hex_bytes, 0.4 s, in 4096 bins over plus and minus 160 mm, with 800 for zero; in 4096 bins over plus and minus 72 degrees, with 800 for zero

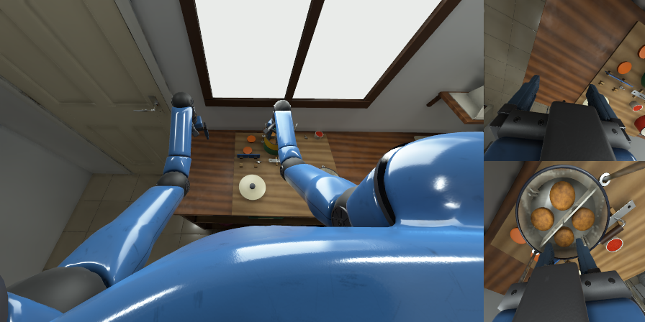R 186 753 580, 0 100 0, 81 0 -59, 45. L -226 647 498, 0 100 0, 97 0 26, 94. Base. Camera 893, 0 87 49, 100 0 0

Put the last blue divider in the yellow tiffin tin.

7E57F76A28048056C7AEC800800800800800800000800800800
